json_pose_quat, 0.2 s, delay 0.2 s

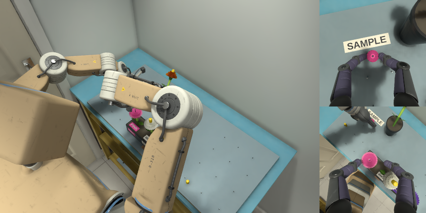R 418 11 202, 43 20 -88, 43 -90 0, 56, tips 0 -37 146, 0 35 146. L 628 127 30, 45 -21 -87, -41 -91 0, 26, tips 0 22 146, 0 -21 147. Base. Camera -19 -393 917, 52 35 -78, 52 -86 -4
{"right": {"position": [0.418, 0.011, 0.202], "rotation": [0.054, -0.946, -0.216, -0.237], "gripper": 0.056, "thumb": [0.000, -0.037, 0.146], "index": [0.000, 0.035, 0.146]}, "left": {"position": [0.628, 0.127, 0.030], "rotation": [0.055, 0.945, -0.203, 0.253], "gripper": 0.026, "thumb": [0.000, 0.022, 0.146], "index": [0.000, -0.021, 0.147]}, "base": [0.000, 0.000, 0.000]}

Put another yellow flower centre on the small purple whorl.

{"right": {"position": [0.388, -0.075, 0.224], "rotation": [0.039, -0.960, -0.215, -0.174], "index": [0.000, 0.036, 0.146]}, "left": {"position": [0.616, 0.120, 0.074], "rotation": [0.060, 0.941, -0.219, 0.252], "gripper": 0.011, "thumb": [0.000, 0.015, 0.144], "index": [0.000, -0.012, 0.145]}, "base": [0.000, 0.000, 0.001]}
